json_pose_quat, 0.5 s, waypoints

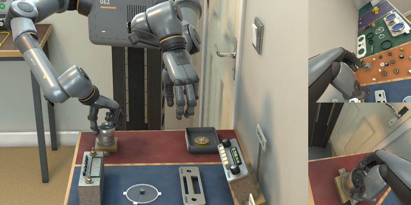R 499 27 869, 1 1 -100, -75 66 0, 51, tips 16 13 124, 27 81 125, 6 81 125, -14 43 56. L 776 294 1097, 0 0 -100, -82 -57 0, 54, tips 16 -12 124, 27 -82 124, 6 -82 124, -13 -40 67. Camera 1887 454 1631, -89 -17 -42, -19 98 0
{"right": {"position": [0.499, 0.027, 0.869], "rotation": [0.008, -0.413, 0.910, 0.003], "gripper": 0.051, "thumb": [0.016, 0.013, 0.124], "index": [0.027, 0.081, 0.125], "middle": [0.006, 0.081, 0.125], "ring": [-0.014, 0.043, 0.056]}, "left": {"position": [0.776, 0.294, 1.097], "rotation": [0.001, 0.885, -0.466, 0.000], "gripper": 0.054, "thumb": [0.016, -0.012, 0.124], "index": [0.027, -0.082, 0.124], "middle": [0.006, -0.082, 0.124], "ring": [-0.013, -0.040, 0.067]}}

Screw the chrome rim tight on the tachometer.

{"right": {"position": [0.498, 0.027, 0.868], "rotation": [0.008, -0.565, 0.825, 0.001], "gripper": 0.063, "thumb": [0.016, 0.005, 0.124], "index": [0.027, 0.088, 0.125], "middle": [0.006, 0.088, 0.125], "ring": [-0.013, 0.042, 0.058]}, "left": {"position": [0.776, 0.293, 1.097], "rotation": [0.001, 0.886, -0.464, 0.000], "thumb": [0.017, -0.011, 0.124], "ring": [-0.013, -0.040, 0.065]}}
